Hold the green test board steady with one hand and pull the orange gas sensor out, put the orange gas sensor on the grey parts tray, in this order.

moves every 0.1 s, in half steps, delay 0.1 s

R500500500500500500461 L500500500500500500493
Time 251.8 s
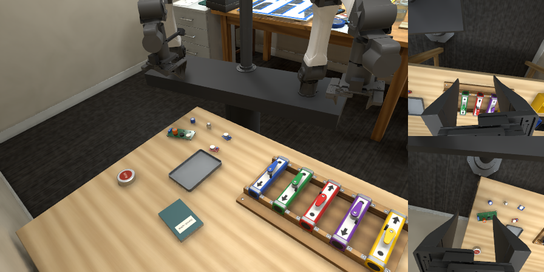C540 R459624477500600500586500449075 L590625412501600499586499449075

R498502496500504498500 L486502503500504502500
R495504490502510496500 L465506511499510506500
R494506480505518492500 L431510520497520510500
R489510469507526485500 L400512531493530517500
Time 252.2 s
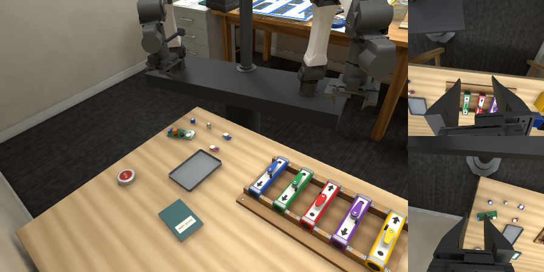C540 R459624477500600500585500447036 L588625412500600499585500447068

R487514463507532483500 L379514536494536521500
R487516461506534481500 L371518543492538521500
R487518461508536481500 L369520545494540521500
R487518461508536481500 L369522545494540521500
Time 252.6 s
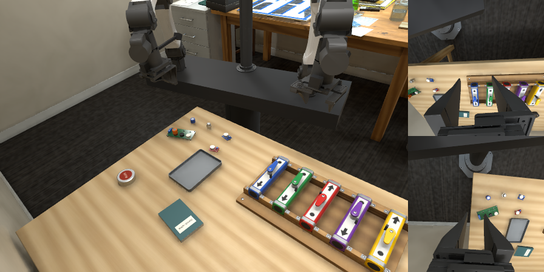C540 R457627470511599503573494432036 L566628418488599496571506430068

R487520461508536481500 L369522543494540523500
R489522463508536481500 L369522545494538523500
R489522463508536481500 L369522545494538523500
R489522463508536481500 L367522545494540521500
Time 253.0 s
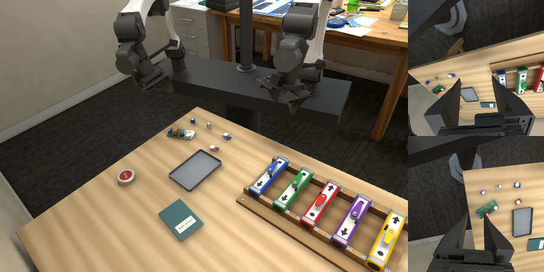C540 R455630465521598504559491420036 L547631424476597497553510416068

R489524463508536481500 L367522545494540521500
R491526463508534481500 L369526545494540521500
R493528462508536481500 L372530547494540521500
R493530464508536481500 L372532547494540521500
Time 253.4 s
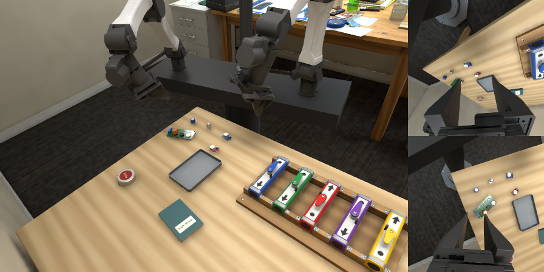C540 R453634458533594504537490408036 L521635432461592500527511405068

R493532466509536483500 L372536547496540520500
R493532468509536483500 L374538547496540520500
R497536470508536481500 L369538543494540523500
R500540474508536481500 L367538541494540523500
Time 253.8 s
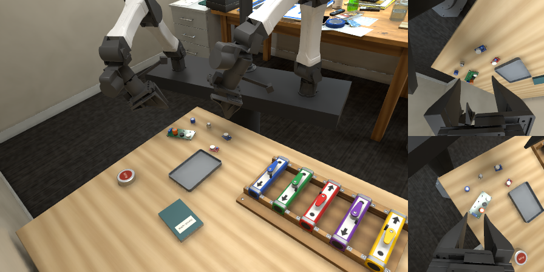C540 R452639452543590500516492402036 L500641439451587507503510401068

R502544480508534481500 L369544541494540523500
R503544484508534481500 L373552541494542523500
R503540488508532481500 L391558537494538521500
R503534492507528485500 L416556529493532517500
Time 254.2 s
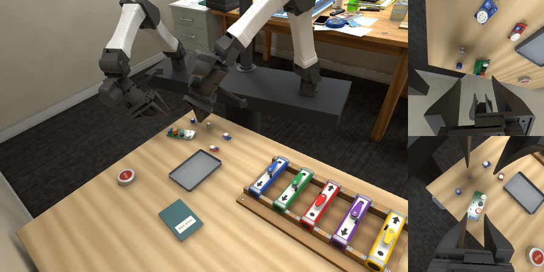C540 R453646449552585494496496400036 L478649446443580517478505402068

R504526496505520490500 L446548521495522512500
R504520500505514492500 L467534511497516508500
R502512500 L480520506
hold
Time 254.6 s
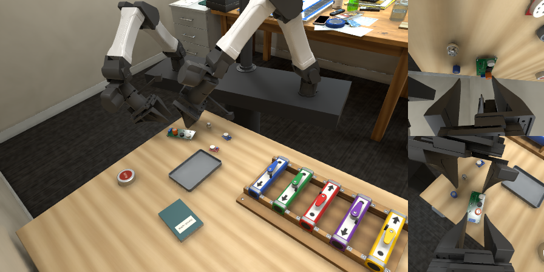C540 R453650448556582491484499401036 L470656449440577522466500406068

L494506503
hold
hold
R502508500 L494504501
R512524495502502496500 L489516485500504500500
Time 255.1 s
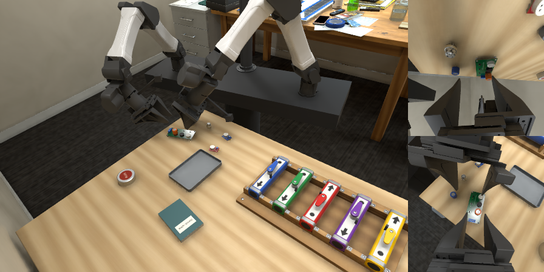C540 R454650448556582490484500401036 L469657448440577522466500406068

R521540490501502494500 L482528471500506496500
R525548488 L481534465
R523544490502500496500 L485534469502504496500
R516532495502498496500 L492526481502502496500
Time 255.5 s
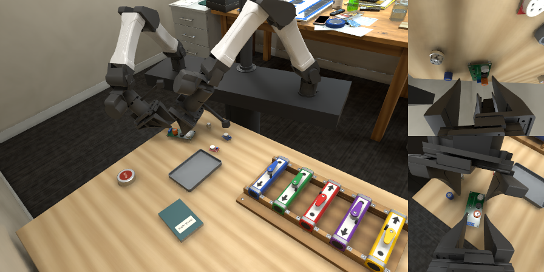C540 R456655446558581490483500401036 L467661445442578523464500407068

R510520499 L495520490
R504514500
hold
L498502498500502500500
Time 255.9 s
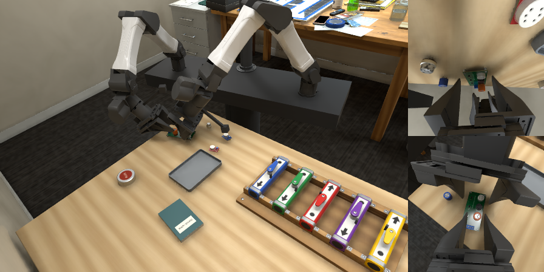C540 R457659446559581491483501401036 L466664443443579524463502407068

hold
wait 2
R506506496 L496506502
R507510493 L490510505500502502500
R507512493 L490512503
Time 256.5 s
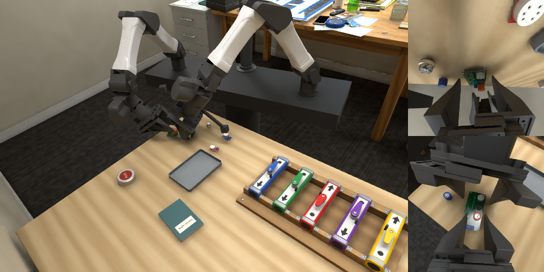C540 R458659446559581491484501401036 L465664443444579524462501407068

R505512494 L492512503500502502460
R503512494 L494508504500502502460
R502512496498500500500 L496504504500502502460
R502510496 L496504504500502500490
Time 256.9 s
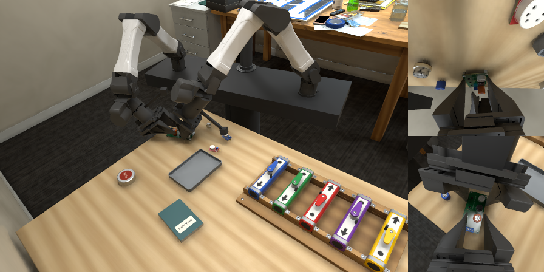C540 R458661445559581492484502401036 L465666443443579524462501407047

R502510498 L498506504500500500490
R504510502 L498504504500500500490
hold
hold
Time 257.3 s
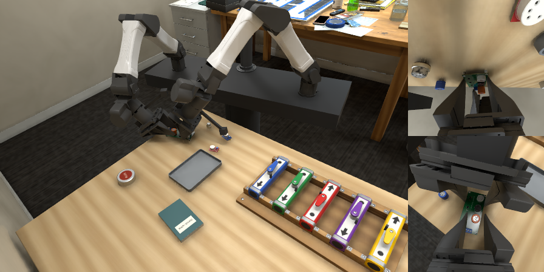C540 R458662444558581490484500401036 L464666443443578524462500407047

R502506502502500498478 L500504502
hold
hold
R504504500500500500493
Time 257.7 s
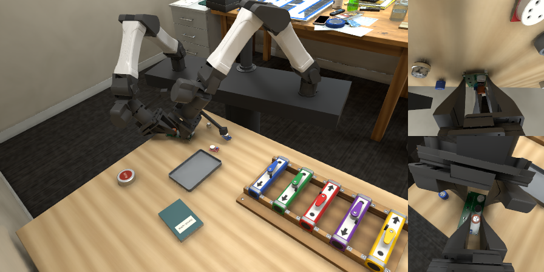C540 R458663445559580491484501401018 L464666443443578524462500407047

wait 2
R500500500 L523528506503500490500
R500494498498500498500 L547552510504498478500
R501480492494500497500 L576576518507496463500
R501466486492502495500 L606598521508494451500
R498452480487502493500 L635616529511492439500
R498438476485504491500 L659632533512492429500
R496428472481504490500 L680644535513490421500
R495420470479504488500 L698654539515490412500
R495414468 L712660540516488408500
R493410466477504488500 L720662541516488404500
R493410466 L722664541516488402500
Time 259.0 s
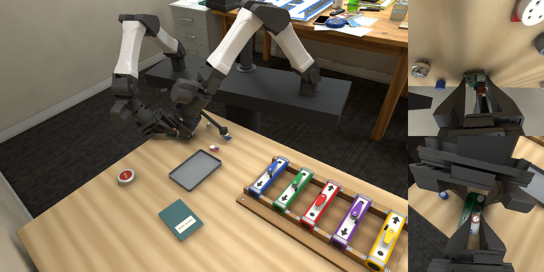C540 R458662444559580490483500401018 L466667443445580523463501407047

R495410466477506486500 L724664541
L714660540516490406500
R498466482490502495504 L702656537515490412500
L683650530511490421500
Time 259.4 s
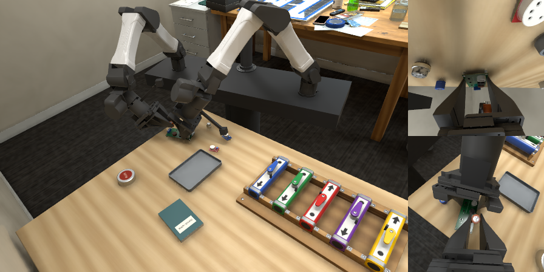C540 R457651441562576482481492402019 L466668443445580523463501407047

L665644524510490427500
L661644524510490429500
hold
L665646524
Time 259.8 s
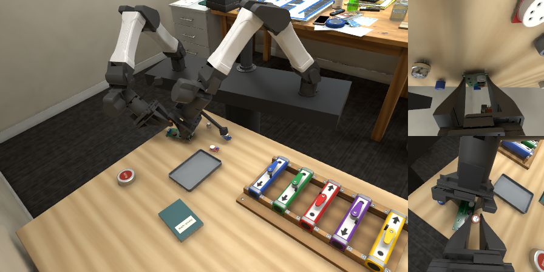C540 R457650440562576481481490402018 L466667443443579523463501407047

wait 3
L636622522509492439500
L608598519506494451500
L582574515505496463500
L555550513504498474500
L529524508503500486500
L506504503500502496521
L502500504500502498500
L502500500
hold
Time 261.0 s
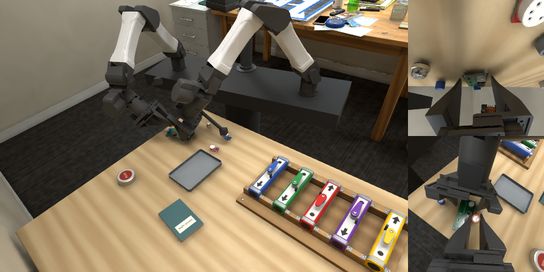C540 R457650440562576481481490402018 L464666443442578524462500407068

L502496502
L510478497
R502498498 L522456494
R513496487502502496500 L544428496
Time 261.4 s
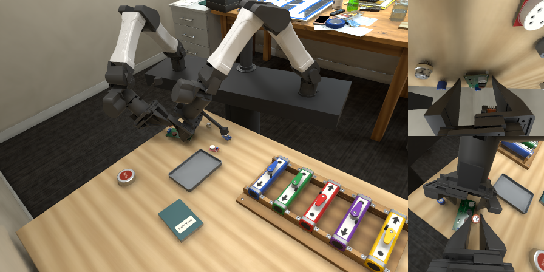C540 R457650440562576481481490402018 L465666443443578524462501407068

R524496470504504498500 L564410497
R542498448506504499500 L584404501
R560500433508504501500 L595410506
R570506422508504503500 L591428510
